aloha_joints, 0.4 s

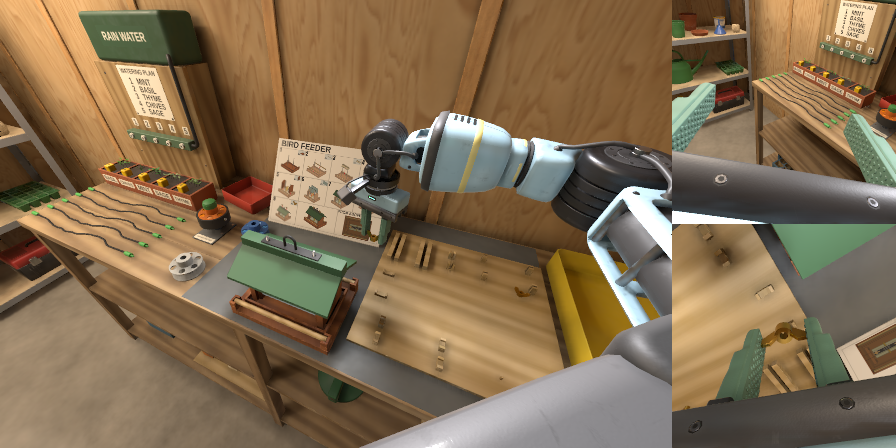R joints 104 41 -94 90 -86 89 -73, 503 -233 214, 1 0 -100, 85 53 1, 35. L joints 2 40 74 139 -113 79 -7, 285 556 436, 98 19 -9, 17 -97 -17, 110. Torso joints 515. Base. Head -16 38. Camera 98 -24 592, 76 -22 -62, -28 -96 0
[0.041, 0.698, 1.297, 2.425, -1.971, 1.385, -0.114, 1.00, 1.812, 0.708, -1.641, 1.568, -1.501, 1.558, -1.274, 0.32, 0.515, 0.000, 0.000, 0.000, -0.286, 0.664]

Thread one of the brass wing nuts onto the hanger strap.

[0.041, 0.698, 1.297, 2.425, -1.970, 1.385, -0.114, 1.00, 1.827, 0.591, -1.608, 1.547, -1.480, 1.592, -1.487, 0.00, 0.515, 0.000, 0.000, 0.000, -0.285, 0.664]
